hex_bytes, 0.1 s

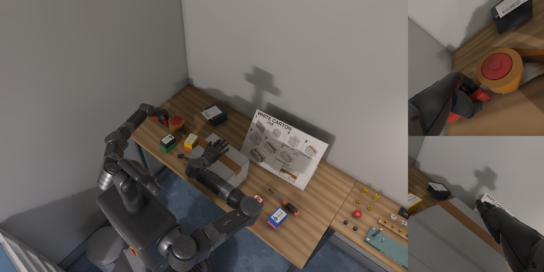R 6 1264 857, 23 92 32, 54 -39 74, 30, tips 55 104 74, 27 144 97, 5 153 102, -18 145 98, -39 121 87. L -313 1446 1279, 0 100 0, -55 0 -83, 16, tips 16 -30 124, 21 -62 125, 4 -62 125, -13 -61 122, -28 -60 110. Base. Camera 2273, -3 78 62, 100 3 0

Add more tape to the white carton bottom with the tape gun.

800800800800800800B258008008008008008008008008008008008008008008008307FB73C8076F6800FD5800800800800800800800800800800800800800800800800800800
